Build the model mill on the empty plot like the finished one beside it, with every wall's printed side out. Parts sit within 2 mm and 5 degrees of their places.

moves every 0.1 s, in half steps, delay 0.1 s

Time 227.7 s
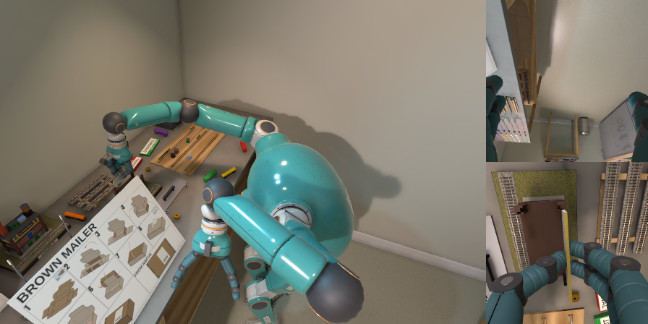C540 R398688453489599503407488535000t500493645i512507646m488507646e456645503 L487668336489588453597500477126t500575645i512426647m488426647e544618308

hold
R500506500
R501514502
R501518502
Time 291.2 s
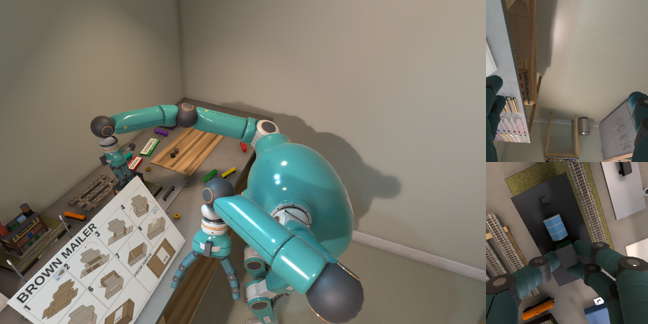C540 R400690447507600500576495435008t500485646i512514647m488507646e456643491 L487668336489588453597500477126t500575645i512426647m488426647e544619308

Rt500498500
hold
Rt500495500i500502500m500504500
R501500502500500504500t500495500
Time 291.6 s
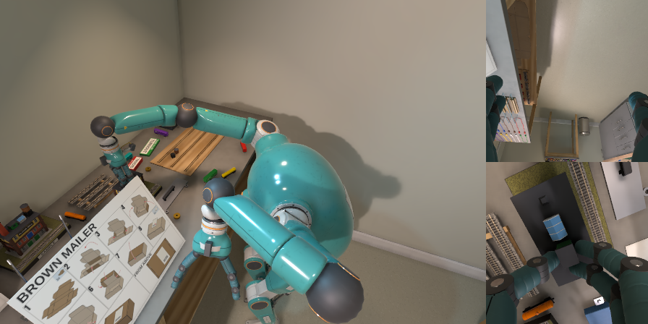C540 R400690447507600500576495435012t500484646i512517647m488510646e456643491 L487668336489588453597500477126t500575645i512426647m488426647e544619308

R501500502499500510500t500490500i500506500m500511500
R501498502500500512500t500493500m500510500
R500498500499500507500t500497500i500504500
R499498498t500501500
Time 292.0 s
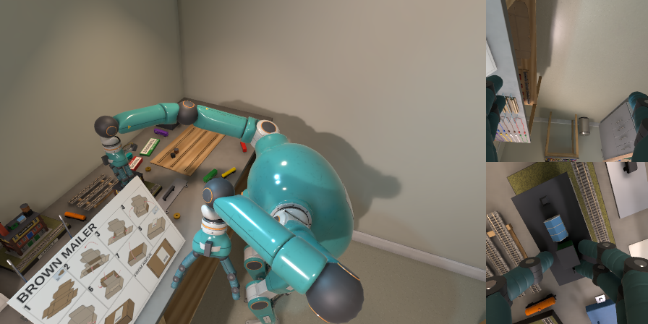C540 R400690447501600500576500435028t500475646i512522647m488519646e456642496 L487668336489588453597500477126t500575645i512426647m488426647e544619308

hold
R500498500
hold
hold
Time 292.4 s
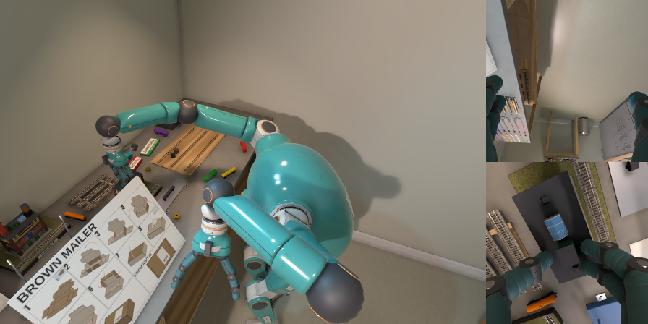C540 R400689447500600500576500435028t500476646i512522647m488521646e456642496 L487668336489588453597500477126t500575645i512426647m488426647e544619308

hold
R500484500
R503468505
R510464522501492502500
R516472541500484500500
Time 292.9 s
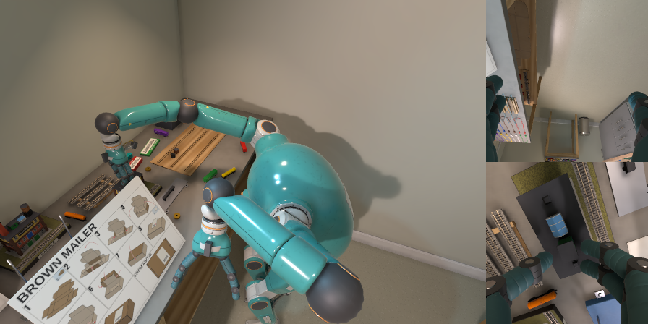C540 R401685448500600500577500436028t500477646i512522647m488521646e457639498 L487668335489588453597500477126t500575645i512426647m488426647e544619308

R522484552500472500500
R524496555500458500500
R522502556500442500500
R523506558501428497500
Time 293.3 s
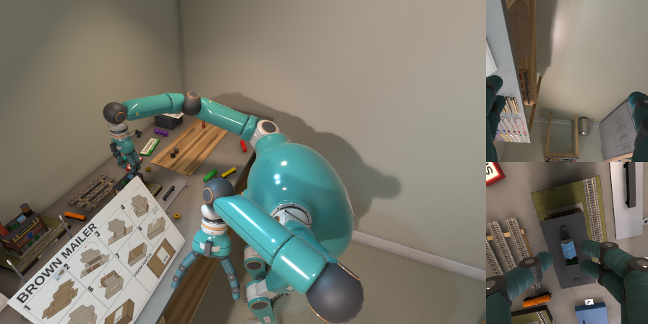C540 R405682459499600500591501458028t500477646i512522647m488521646e460638512 L487668336489588453597500477126t500575645i512426647m488426647e544619308

R524508555502418499500
R524510555502412499500
R522514556500408500500e523506558
R522518556499406498500
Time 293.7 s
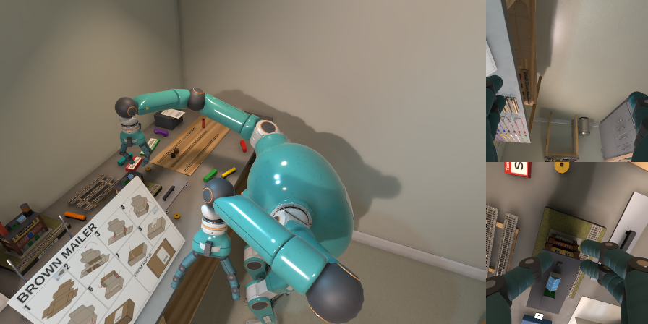C540 R410684471499600500598501519028t500477646i512522647m488521646e464640525 L487668336489588453597500477126t500575645i512426647m488426647e544619308

R523518553502406499500
R522520552502406499500
R523520553500406500500
R523522553500406500500
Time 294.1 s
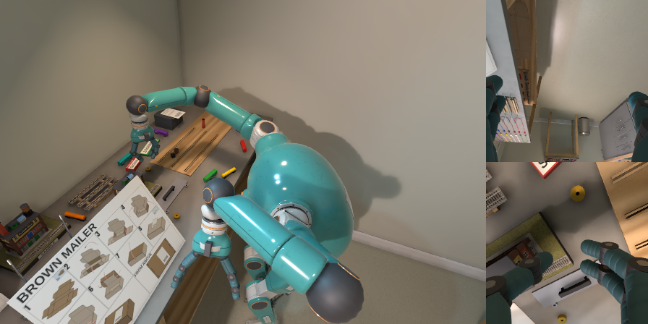C540 R415688483500600500563500578028t500477646i512522647m488521646e470643536 L487668336489588453597500477126t500575645i512426647m488426647e544619308

R523522553500406500500
R522522552502408499500
R520522553500406500500e533504539
R520522553499406498500
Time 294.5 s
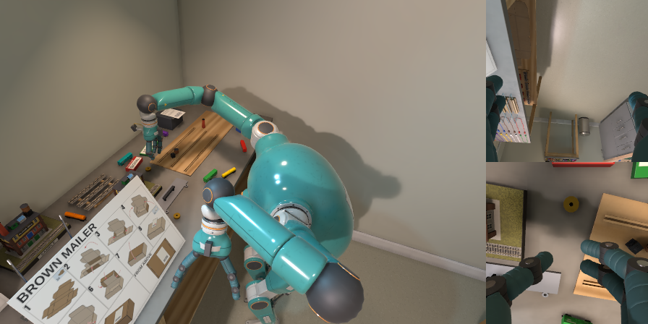C540 R420693495499600500497500600028t500477646i512522647m488521646e477646546 L487668336489588453597500477126t500575645i512426647m488426647e544618308

R523522553499408498500
R522522552500412500500
R522522552500420500500
R522522552500430500500
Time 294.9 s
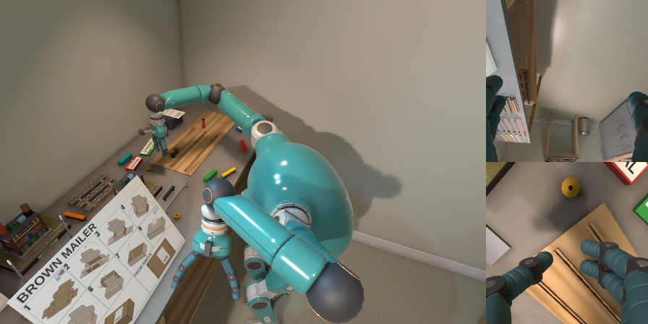C540 R425698506499600499435501576028t500477646i512522647m488521646e485648554 L487668336489588453597500477126t500575645i512426647m488426647e544618308

R520524553500444500500
R520528548500460500500
R518534540502474499500
R511534528502486499500
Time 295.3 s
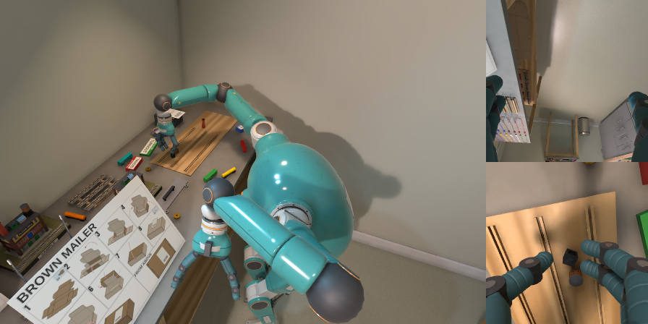C540 R429704517500600499412500547028t500477646i512522647m488521646e493649560 L487668336489588453597500477126t500575645i512426647m488426647e544618308

R505522513
hold
R500500500
hold
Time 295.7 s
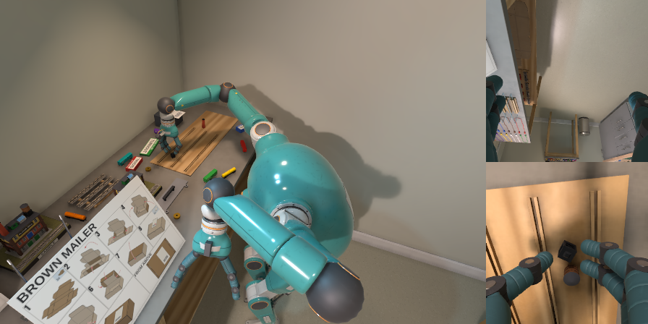C540 R430708520500600499410500544028t500477646i512522647m488521646e494649560 L487668336489588453597500477126t500575645i512426647m488426647e544618308

R500502500
R500510500500506500500
R502518499500512500500
R502524499500514500500
R500526500500510500500
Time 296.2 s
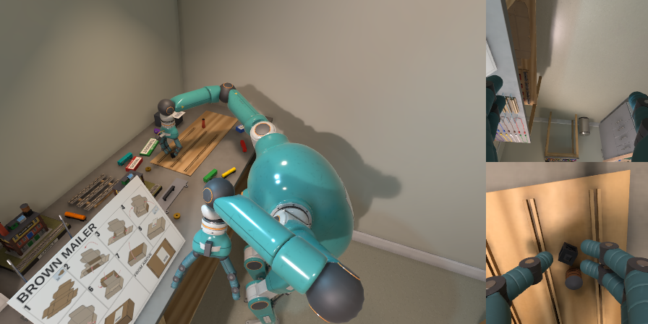C540 R431711520500600499413501550028t500477646i512522647m488521646e494650561 L487668336489588453597500477126t500575645i512426647m488426647e544618308

R500518500500506500500
hold
hold
Rt500504500i500494499m500497500
Rt500505500m500496500
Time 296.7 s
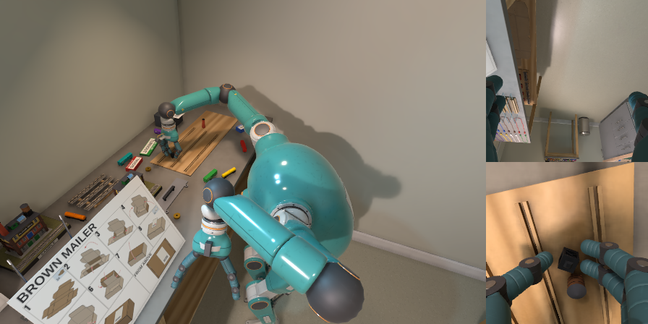C540 R430713520500600499415501552028t500477646i512522647m488521646e494651561 L487668336489588453597500477126t500575645i512426647m488426647e544618308

Rt500505500i500494500
Rt500505500i500495500m500496500
Rt500505500i500495500m500496500
Rt500505500i500495500m500496501
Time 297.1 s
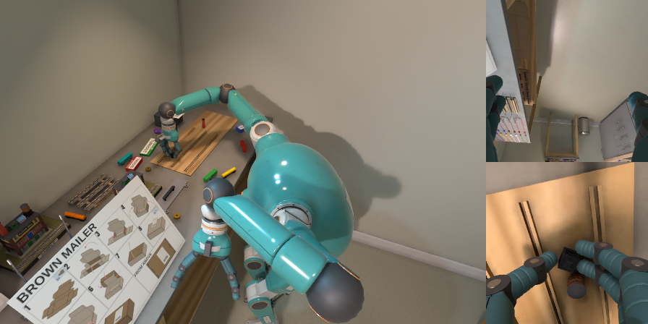C540 R431713520500600499415501552016t500483646i512515647m488517646e494651561 L487668336489588453597500477126t500575645i512426647m488426647e544618308

Rt500505500i500495500m500496500
Rt500500499i500495500m500501500
Rt500499500i500495500
Ri500495500
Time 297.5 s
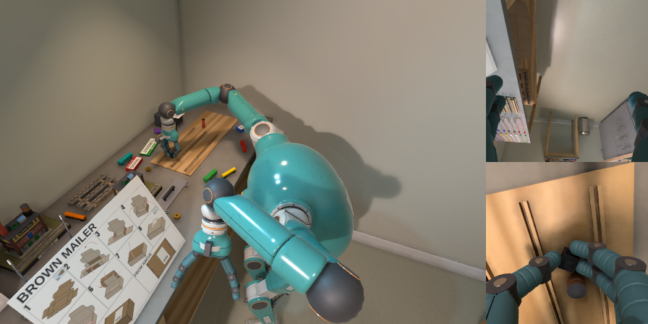C540 R431713520500600499415501552011t500485646i512510647m488516647e494651561 L487668336489588453597500477126t500575645i512426647m488426647e544618308

Rt500501500i500499500m500498500
Rt500505498i500497498m500495498
Rt500510496i500495497m500492497
Rt500511496i500493497m500490497
